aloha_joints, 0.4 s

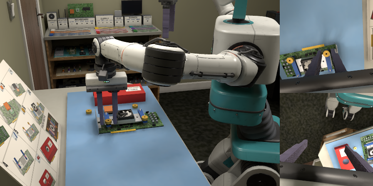R joints 145 38 -106 106 -44 98 -115, 339 -155 1126, 0 0 -100, 0 100 0, 128. L joints 112 52 -111 102 -78 84 161, 462 271 905, 0 0 -100, 91 42 0, 32. Torso joints 298. Base. Camera 137 1061 1393, 24 -88 -41, -97 -26 0
[1.954, 0.910, -1.941, 1.780, -1.357, 1.464, 2.817, 0.25, 2.537, 0.662, -1.856, 1.848, -0.767, 1.707, -2.012, 1.00, 0.298, 0.000, 0.000, 0.000]

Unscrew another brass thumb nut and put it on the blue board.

[1.939, 0.913, -1.922, 1.780, -1.365, 1.473, 2.615, 0.25, 2.537, 0.661, -1.856, 1.847, -0.767, 1.706, -2.012, 1.00, 0.298, 0.000, 0.000, 0.000]
